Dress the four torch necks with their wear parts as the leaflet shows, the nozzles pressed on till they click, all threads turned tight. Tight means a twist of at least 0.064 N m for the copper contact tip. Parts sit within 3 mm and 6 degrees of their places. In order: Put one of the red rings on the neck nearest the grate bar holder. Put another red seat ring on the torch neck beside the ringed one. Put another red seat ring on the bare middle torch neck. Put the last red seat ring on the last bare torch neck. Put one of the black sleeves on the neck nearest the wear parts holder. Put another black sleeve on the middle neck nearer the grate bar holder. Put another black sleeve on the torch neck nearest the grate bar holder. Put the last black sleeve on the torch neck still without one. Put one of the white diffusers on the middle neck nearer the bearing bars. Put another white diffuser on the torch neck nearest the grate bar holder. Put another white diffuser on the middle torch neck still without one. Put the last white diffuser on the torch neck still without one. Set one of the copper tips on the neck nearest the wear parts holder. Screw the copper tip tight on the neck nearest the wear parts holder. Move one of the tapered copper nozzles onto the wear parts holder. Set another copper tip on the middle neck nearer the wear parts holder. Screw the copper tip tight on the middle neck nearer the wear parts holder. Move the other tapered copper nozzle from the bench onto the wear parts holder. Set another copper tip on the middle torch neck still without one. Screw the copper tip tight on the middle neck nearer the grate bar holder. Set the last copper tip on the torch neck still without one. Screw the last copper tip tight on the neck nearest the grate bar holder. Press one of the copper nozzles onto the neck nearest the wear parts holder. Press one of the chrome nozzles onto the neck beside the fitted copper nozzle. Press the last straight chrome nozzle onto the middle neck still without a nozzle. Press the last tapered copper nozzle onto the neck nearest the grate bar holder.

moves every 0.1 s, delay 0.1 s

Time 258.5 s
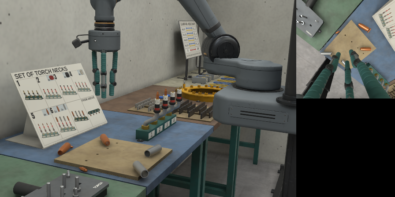C512 R464565561501600500412501548039e517469571

R459525521501516502500
R463531519501516502500
R466535517500516502500
R469539516500516502500
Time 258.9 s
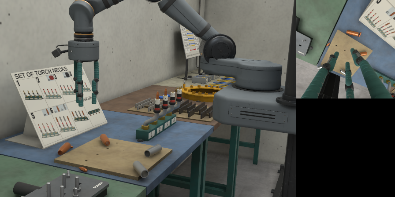C512 R446575570501600500426501568048e501481573

R472542514501516503500
R474543512501516503500
R476541511500515502500
R480536510500513502500
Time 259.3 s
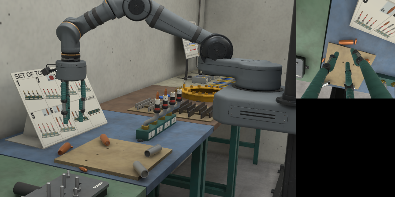C512 R434593577500600500445500583048e489497575

R484529508500510502500
R489519505500507502500
R493512502500504502500
hold
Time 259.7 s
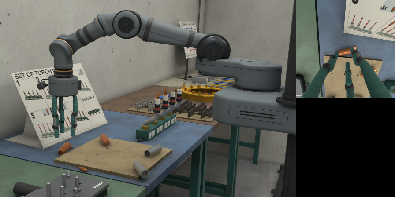C512 R428606581499600500459500591048e483510576

hold
hold
hold
R500500500500501500500
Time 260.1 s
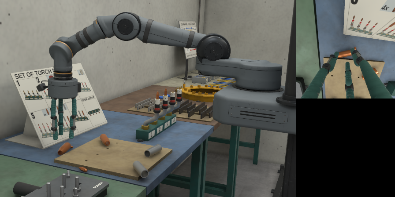C512 R427607581498600500460499592048e483511576

hold
hold
R498508499
R497516498500499500500
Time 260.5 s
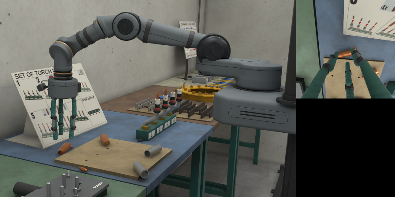C512 R427607581498600500461499592048e483511576

R498522498
R498524499
R499519501
R500512501
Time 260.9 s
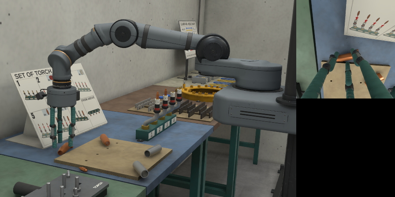C512 R426616580499600500460499592048e481517576

R500506500
hold
hold
hold
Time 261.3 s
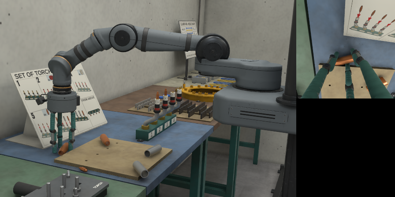C512 R426619581498600500460499592048e480520576

R500500500500500500460
R500500500500500500460
R500500500500500500460
R499500500500500500460
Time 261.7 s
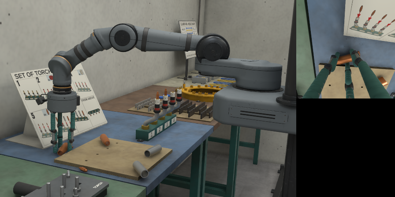C512 R426619581498600500460499592040e480520576

R500500500500500500490
R500500500501500500490
R500500500501500500490
R500500500500500500500
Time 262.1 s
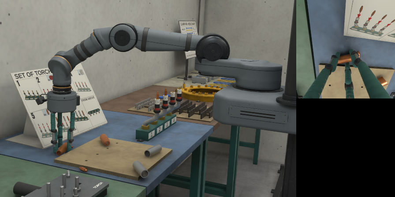C512 R426619581498600501460499592039e480520575

hold
hold
hold
hold
R500494500
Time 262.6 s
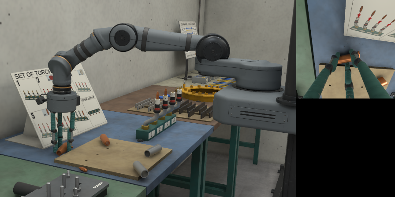C512 R426619581498600500460499592039e480520575

R501488500e504493502
R508485499
R517487499
R527492498
